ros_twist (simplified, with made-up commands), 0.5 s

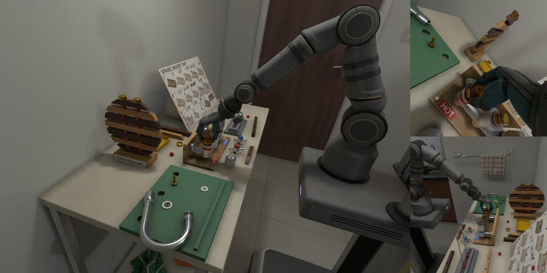R 504 32 95, 0 -1 -100, 99 14 0, 22, tips 12 22 104, 20 57 106, 4 57 105. Base. Camera 303 693 493, 27 -83 -49, -94 -34 6

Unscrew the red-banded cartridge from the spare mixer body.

twist: {linear: {x: 0.001, y: 0.001, z: 0.003}, angular: {x: 0.01, y: 0.00, z: 1.50}}
gripper: {position: 0.007}
thumb: {thumb_x: 0.001, thumb_y: -0.002, thumb_z: 0.001}
index: {index_x: 0.000, index_y: -0.002, index_z: -0.001}
middle: {middle_x: 0.000, middle_y: 0.000, middle_z: 0.000}
cmd_vel: {linear: {x: 0.000, y: 0.000}, angular: {z: 0.000}}
